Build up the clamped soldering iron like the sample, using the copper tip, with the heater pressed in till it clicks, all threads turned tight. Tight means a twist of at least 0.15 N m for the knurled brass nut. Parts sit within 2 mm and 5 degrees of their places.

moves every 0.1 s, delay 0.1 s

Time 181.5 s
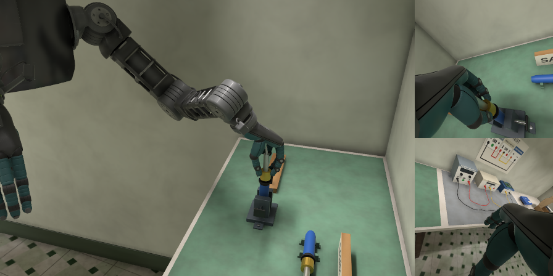C526 R423587383500600501553501415096t515488623i521606624m504606625r487607622e320556400 L538623461501600499406500467017t514471624i525439625m506438625r490457556e478604533

L501501500500548501500t500502500i500498500m500498500
L500501500500555501500
L499500499500556500500
L499500499500557500500
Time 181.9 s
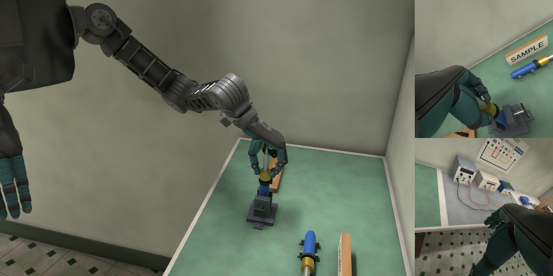C526 R423587383500600501553501415096t515488623i521606624m504606625r487607622e320556400 L539623461500600500403500524022t515474624i525437625m506437625r490457556e480603548

L500499500499556500500i499499501m501500500r500502505
L501499500499553501500t500494499i499501500m501503499r500503510
L500500500499551501500t501489498i499504499m500505498r500502506e513480504
L500499500499550501500t501485496i499507498m499507497r500499499
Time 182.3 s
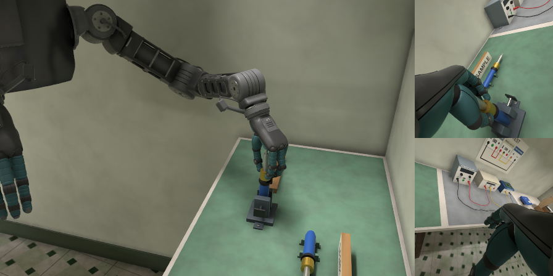C526 R423587383500600501553501415096t515488623i521606624m504606625r487607622e320556400 L538623461501600500451500587022t515473624i524436626m506436625r490459561e485596559

L500499500499548500500t501489497i499504499m500505498r500500497
L500499499499533500500t499496499i500502499m500502499r500501500
Lt499502500i500499500m501499500r500501503
L500499499500486501500t499504500i500497500m500497500e496505507
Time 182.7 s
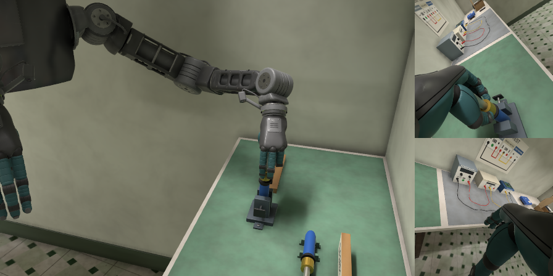C526 R423587383500600501553501415096t515488623i521606624m504606625r487607622e320556400 L538623461501600499512501599020t517472624i524437625m506437625r490460561e489590553

L499500499500462501500t499504500i500495500m500495500e484523511
L499501500500450500500e479529509
L499501500500447500500i500498500m500498500
L501500500500446500500t499500500i500498500m500498500r500500501e487518494
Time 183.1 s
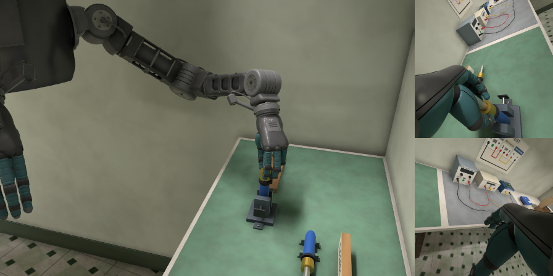C526 R423587383500600501553501415096t515488623i521606624m504606625r487607622e320556400 L538623461500600499469501595029t516476624i524432625m506432625r490460564e484598556

L502500500501445500500
L500501500501445500500r500500502
L500500500501444499500t500499500m500501500
L500500500501444499500t500495500i500504500m500504500
